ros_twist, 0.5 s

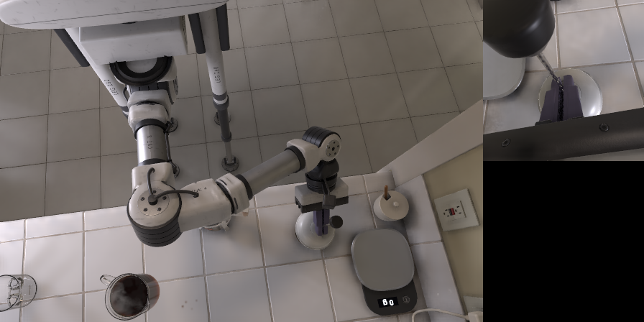R 625 357 96, 73 1 -68, 9 -99 8, 3. Camera 685 155 924, -29 4 -96, 13 99 0

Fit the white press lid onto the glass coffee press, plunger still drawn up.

twist: {linear: {x: -0.002, y: -0.003, z: 0.178}, angular: {x: 0.08, y: -0.02, z: 0.00}}
gripper: {position: 0.000}
